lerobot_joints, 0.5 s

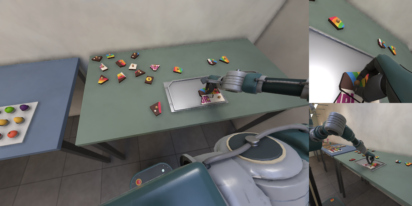R joints 45 102 -78 120 35 -41 82, 385 -461 37, 2 0 -100, 88 -48 2, 2, tips 15 34 124, 16 58 126, 7 44 65, -10 42 57, -22 41 52. Torso joints 714. Base. Head -22 58. Camera 115 -32 571, 49 -19 -85, -38 -93 0
{"j1.pos": 45.3, "j2.pos": 102.5, "j3.pos": -78.4, "j4.pos": 120.4, "j5.pos": 34.7, "j6.pos": -40.7, "j7.pos": 81.8, "grip.pos": 3, "thumb_x.pos": 15.2, "thumb_y.pos": 33.7, "thumb_z.pos": 124.3, "index_x.pos": 15.7, "index_y.pos": 58.3, "index_z.pos": 125.5, "middle_x.pos": 6.7, "middle_y.pos": 44.1, "middle_z.pos": 65.1, "ring_x.pos": -9.8, "ring_y.pos": 41.8, "ring_z.pos": 57.3, "little_x.pos": -21.7, "little_y.pos": 41.3, "little_z.pos": 51.8, "t1.pos": 714.2, "forward.pos": 0.0, "left.pos": 0.0, "turn_left.pos": 0.0, "pan.pos": -22.0, "tilt.pos": 58.2}

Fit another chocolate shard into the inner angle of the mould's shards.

{"j1.pos": 45.1, "j2.pos": 103.2, "j3.pos": -78.7, "j4.pos": 120.5, "j5.pos": 34.5, "j6.pos": -40.0, "j7.pos": 82.0, "grip.pos": 3, "thumb_x.pos": 15.2, "thumb_y.pos": 32.8, "thumb_z.pos": 124.3, "index_x.pos": 15.8, "index_y.pos": 59.5, "index_z.pos": 125.6, "middle_x.pos": 6.6, "middle_y.pos": 44.1, "middle_z.pos": 64.9, "ring_x.pos": -9.9, "ring_y.pos": 42.0, "ring_z.pos": 57.1, "little_x.pos": -21.2, "little_y.pos": 40.8, "little_z.pos": 52.4, "t1.pos": 714.2, "forward.pos": 0.0, "left.pos": 0.0, "turn_left.pos": 0.0, "pan.pos": -22.0, "tilt.pos": 58.2}
